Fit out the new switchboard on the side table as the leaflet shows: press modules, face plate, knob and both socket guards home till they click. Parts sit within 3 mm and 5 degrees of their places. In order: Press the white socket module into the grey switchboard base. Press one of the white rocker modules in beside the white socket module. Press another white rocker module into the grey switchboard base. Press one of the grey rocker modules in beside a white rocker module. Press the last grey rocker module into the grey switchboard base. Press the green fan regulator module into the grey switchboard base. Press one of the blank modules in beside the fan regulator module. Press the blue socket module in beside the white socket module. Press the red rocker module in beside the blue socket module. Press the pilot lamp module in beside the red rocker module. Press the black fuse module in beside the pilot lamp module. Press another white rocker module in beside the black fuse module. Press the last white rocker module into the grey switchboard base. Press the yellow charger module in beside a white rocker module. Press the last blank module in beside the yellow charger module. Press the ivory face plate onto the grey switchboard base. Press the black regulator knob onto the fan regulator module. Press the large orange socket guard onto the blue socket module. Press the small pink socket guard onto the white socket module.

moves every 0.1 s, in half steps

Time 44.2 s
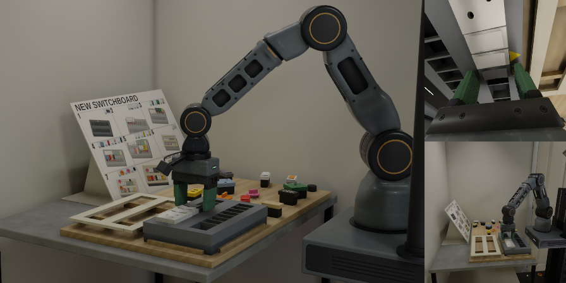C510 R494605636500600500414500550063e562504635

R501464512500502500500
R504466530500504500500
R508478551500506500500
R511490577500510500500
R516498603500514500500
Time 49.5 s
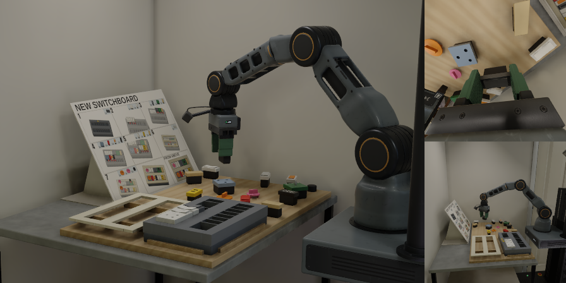C510 R510595733500600500475500597048e565514674

R488496399498576498500
R487498391498580498500
R485500391500580500500
R485500391500578500500
R485500391498578500500
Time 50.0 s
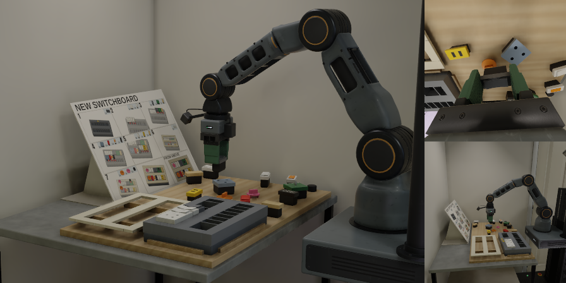C510 R507594707500600501540499592048e568505659

R485500389498580500500
R485500391498580500500
R485500391498580500500
R485500391498580500500
R485500391498580500500
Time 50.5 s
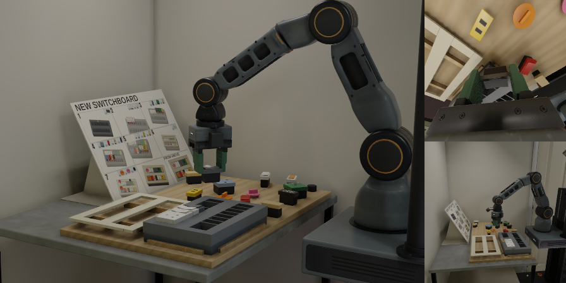C510 R502594673500600501595500531048e570500647

R485500389498580500500
R486500395498578500500
R485500403498574500500
R487504423498562500500
R491510445498546500500
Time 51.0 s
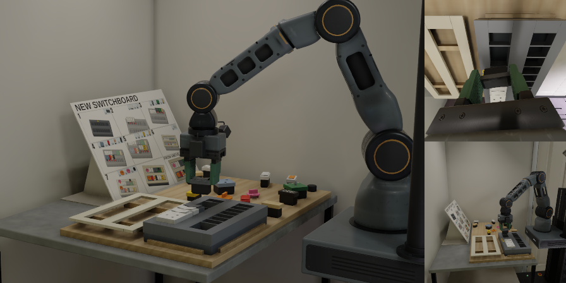C510 R498594648500600501594500467048e570500638

R494512466498528500500
R498512484500514500500
R500508496
hold
hold
hold
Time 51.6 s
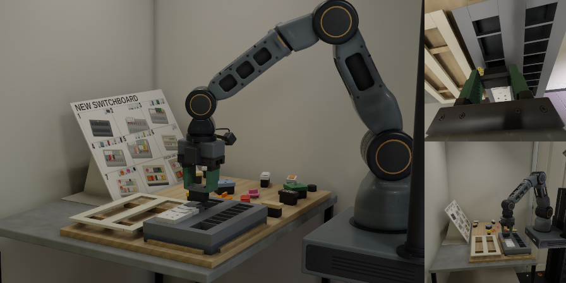C510 R497597642500600500587500450048e568500637

R500506502
R498512502
R498516500
R500516500
R502516500
